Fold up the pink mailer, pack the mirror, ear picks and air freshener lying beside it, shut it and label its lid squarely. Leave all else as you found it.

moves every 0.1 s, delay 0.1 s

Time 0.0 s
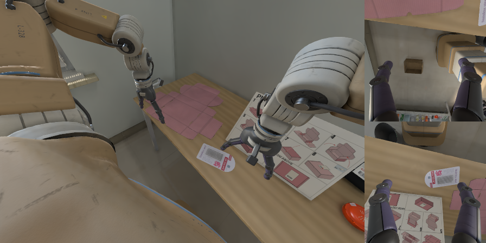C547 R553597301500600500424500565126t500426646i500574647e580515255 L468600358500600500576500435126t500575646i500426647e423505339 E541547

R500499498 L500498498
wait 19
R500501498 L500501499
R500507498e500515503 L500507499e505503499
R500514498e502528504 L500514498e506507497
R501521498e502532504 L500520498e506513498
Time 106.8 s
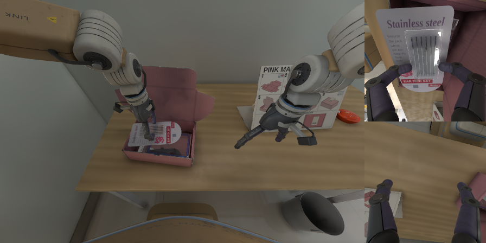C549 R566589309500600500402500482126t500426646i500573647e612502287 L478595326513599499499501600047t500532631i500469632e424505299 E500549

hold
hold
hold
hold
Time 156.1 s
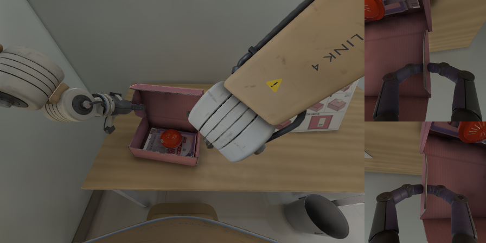C549 R520582336497564577400501496000t500490630i500505631e551494289 L460581345524564573405500531000t500511630i500496630e398505289 E500549

R498498498
Rt500511493i500483488 Lt500489493i500516489
R504499498499491500500t500505497i500492495 L499499500499508501500t500495497i500508495
R512499499499479500500t500499500i500501500 L494500502499519501500t500501500i500499500
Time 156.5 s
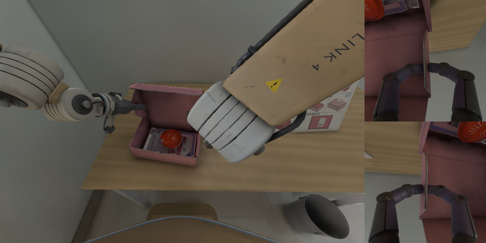C549 R520581335496564577400501494000t500490630i500505631e551493289 L461581345525564573405500532000t500511630i500496630e399504289 E500549

R516498499499473499500t500497500i500503500 L490499504500525501500t500503500i500497500
R517498500499472499500t500495500i500505500 L489498505501527501500t500505500i500495500
R517495499499473500500t500488499i500516499 L489497506501527501500t500513500i500484500
R519492497500474500500t500476500i500525500 L489495506501527501500t500525501i500474501
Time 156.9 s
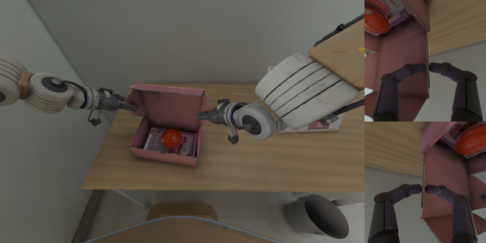C549 R527581335466566567412502453011t500483630i500510631e593500295 L456581347550565557426498567011t500517630i500490630e377519276 E500549

R520486493501477500500t500478509i500534516 L486491504501525500500t500523509i500466516
R520481489500482500500t500478516 L482487500500521500500t500522515i500473516
R516480490494489506500t500488513i500517511e547515468 L479483497498517500500t500511513i500483512
R511483496485496515500i500506503e537518473 L479481496496513499500
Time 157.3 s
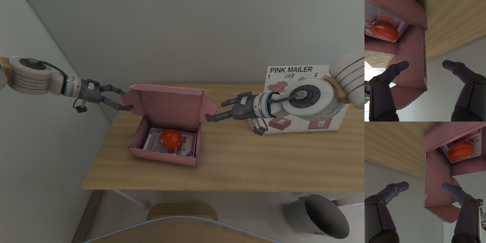C549 R533575332449566556427501432069t500458642i500543645e618508287 L449577348565565540449498586070t500544642i500457645e374521273 E500549

R508487503479502521500e527521481 L485483499488507495500
R506490506477505523500 L494487504478499490500
R505491506476506523500t500499500 L499490506472495488500t500501500
R504491506475506524500 L500491506470494488500
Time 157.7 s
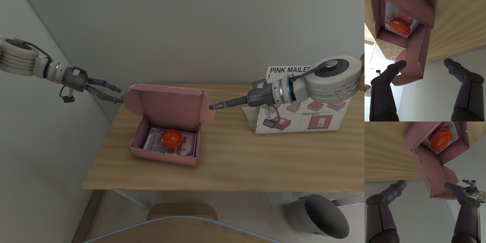C549 R536570334431561538431458441075t500455646i500546647e630517278 L444571348574564521456523587075t500546646i500454647e376519275 E500549

R504491505476506524500 L501491506470495488500
R504491505476507524500 L500492505470494488500
R503492505476507523500 L500492505471494488500
R502492505476506523500 L500492505471494487500
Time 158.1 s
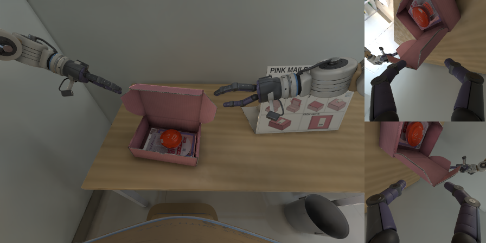C549 R537565336413543524452416476076t500454646i500546647e635528275 L444567351585552498458570557076t500547646i500454647e386522288 E500549

R502494503483504517500 L500492506471494487500
L500492505471494488500
L500494502480496492500
L500497499492498496500
